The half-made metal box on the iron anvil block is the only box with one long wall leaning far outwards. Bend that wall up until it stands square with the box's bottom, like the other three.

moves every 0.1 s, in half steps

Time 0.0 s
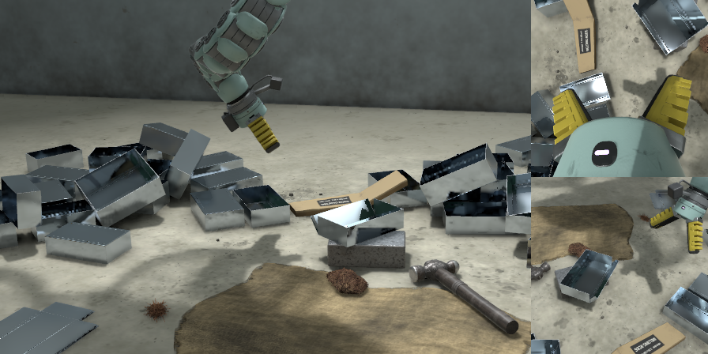C519 R498639712552586505513498401087e475582670

hold
hold
Re517510500
Re529514502
R500500500e533516503
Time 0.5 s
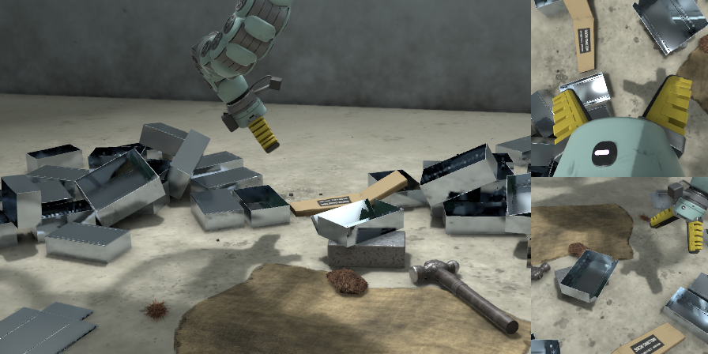C519 R498639711552585505514498401087e478583670

Re528512504
R508502496497496503460
R531502485491482507460
R557504471486468510460
R575504462485460512460
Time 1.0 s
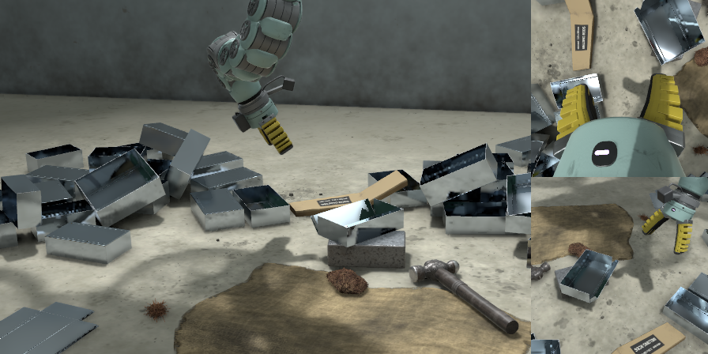C519 R505639708546589507528493404066e487585667

R582504461485456512460
R575504462485458512467
R557504471488464509500
R543504479493470508500
R539504480494474506500
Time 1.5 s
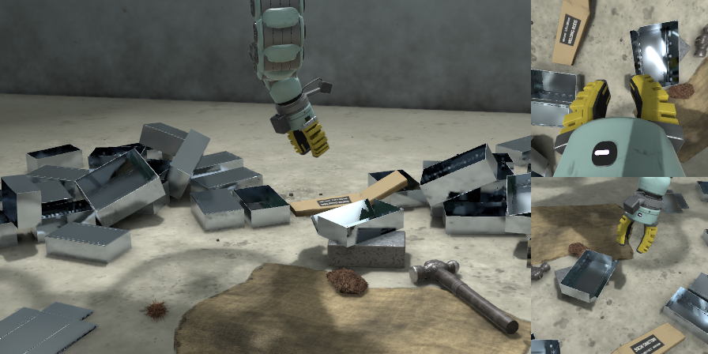C519 R521640700535593510557487419031e503583656

R541502480494476506500
R543502479494476506500
R544502477494476506500
R529502483496482505500
R512502489
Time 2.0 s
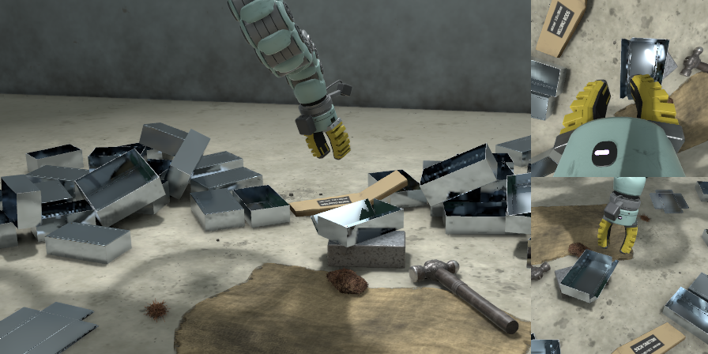C519 R530640696528595512572488432031e508579651

hold
hold
hold
R502502501
R502512501e496516501
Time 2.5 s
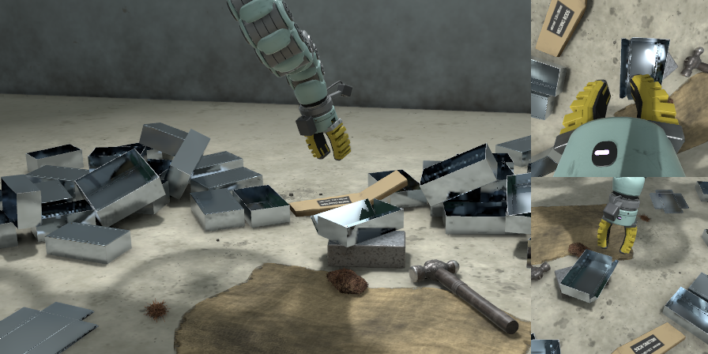C519 R530641696528595512572488432031e508579651

R500530500e496534501
R497548501e497548501
R497556501e501552503
R500556500e502550501
R502548501e502546501
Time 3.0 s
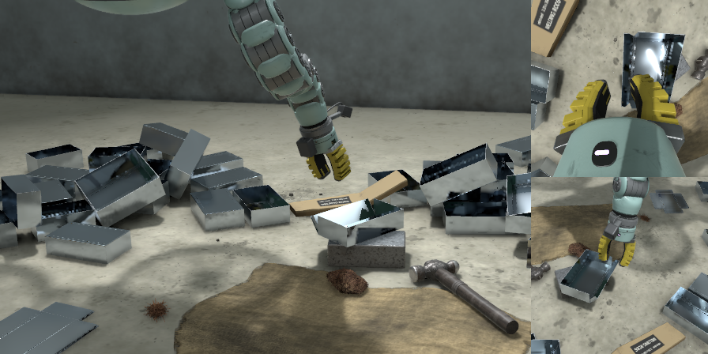C519 R530652696528595512572488431031e508590651

R500540500e500542500
R500528500e498536499
hold
hold
hold
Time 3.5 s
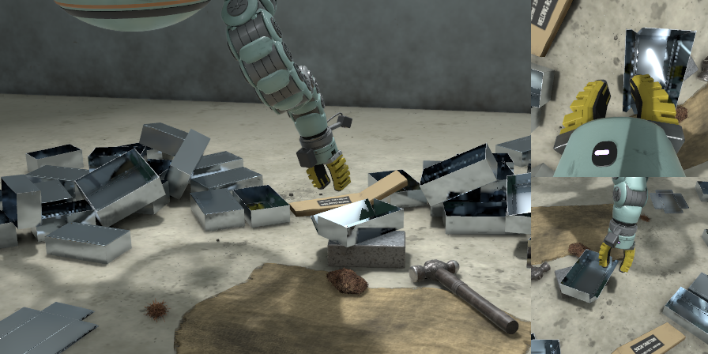C519 R529658696528595512572488431031e508597651

hold
hold
hold
hold
hold
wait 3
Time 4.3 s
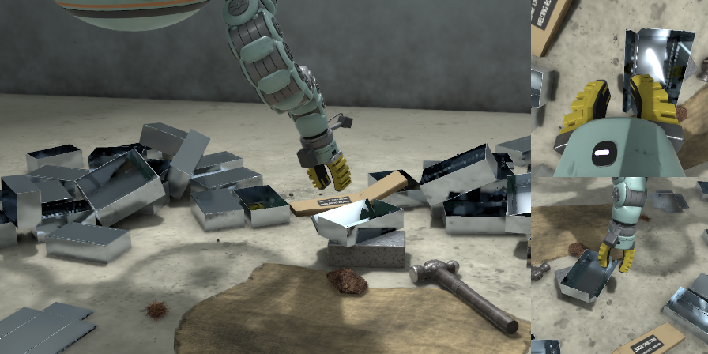C519 R530658696528595512572488431031e508597651

R503516497
R508534494
R518548491
R523552489
R522548493
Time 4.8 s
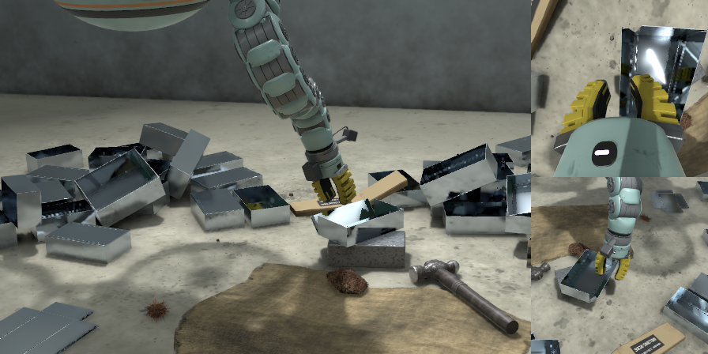C519 R533666694528595512572488431031e510600652

R518542491500502500500
R513532494
R510522497
R504510499
hold
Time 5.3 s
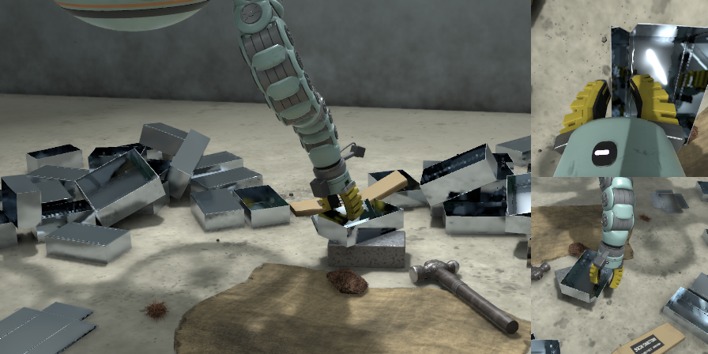C519 R536674693528595512571488431031e512603653

hold
R505508498500500500486
R510514495500502500500
R510514497
R507510498
